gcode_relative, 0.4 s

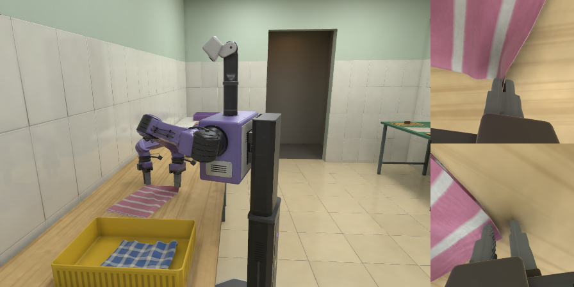R 591 -143 22, -9 7 -99, 81 -57 -11, 21. L 379 -111 44, 1 10 -99, -4 -99 -10, 2. Base. Camera -291 1124 616, 33 -91 -24, -94 -34 -1

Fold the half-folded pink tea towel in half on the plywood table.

T1 G91 G1 X-5.3 Y-21.3 Z6.6 A6.7 B1.8 C-10.9 S25.9
T2 G91 G1 X0.0 Y0.0 Z0.0 A0.0 B0.0 C0.0 S0.0
